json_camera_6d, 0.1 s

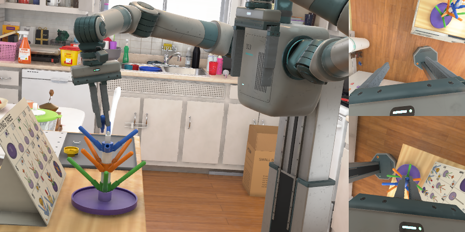R -199 17 1494, 10 96 25, -95 17 -25, 12. L 187 -98 1322, -9 97 22, -42 -23 88, 128. Camera 1519, 9 -97 -22
{"right": {"position": [-0.199, 0.017, 1.494], "rotation": [0.281, 0.213, -0.936, -0.954, 0.166, -0.249], "gripper": 0.012}, "left": {"position": [0.187, -0.098, 1.322], "rotation": [-0.904, 0.016, -0.426, -0.418, -0.234, 0.878], "gripper": 0.128}}

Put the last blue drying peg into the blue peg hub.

{"right": {"position": [-0.182, 0.043, 1.481], "rotation": [0.281, 0.209, -0.937, -0.955, 0.160, -0.251], "gripper": 0.000}, "left": {"position": [0.187, -0.098, 1.323], "rotation": [-0.904, 0.015, -0.426, -0.418, -0.233, 0.878], "gripper": 0.128}}
